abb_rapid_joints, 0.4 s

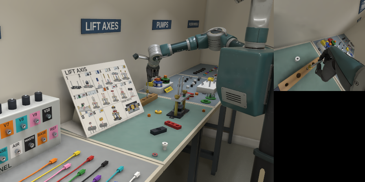R joints 103 11 -117 71 -112 75 -80, 700 -39 124, 6 -4 -100, 82 -57 7, 0, tips 18 36 106, 19 54 107, 6 43 71, -10 40 63, -21 39 57. Torso joints 694. Base. Camera -512 930 504, 78 -57 -27, -58 -81 5
MoveAbsJ [103.3,11.4,-117.0,70.8,-111.9,75.4,-79.8], vmax, fine, tool0;
g_MoveTo 0.0;
Set_thumb [17.8,35.7,105.6];
Set_index [19.2,53.5,107.5];
Set_middle [6.2,43.5,70.8];
Set_ring [-9.7,39.9,62.8];
Set_little [-21.3,39.4,57.0];
Set_torso [693.8];
Set_base [0.0,0.0,0.0];

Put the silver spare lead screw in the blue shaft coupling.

MoveAbsJ [103.5,11.5,-116.9,70.7,-111.7,75.5,-80.1], vmax, fine, tool0;
Set_thumb [18.7,41.2,103.6];
Set_index [19.4,47.5,104.9];
Set_middle [6.3,43.5,65.7];
Set_ring [-9.6,39.9,58.0];
Set_little [-20.9,40.2,53.6];
Set_base [0.0,0.1,0.0];
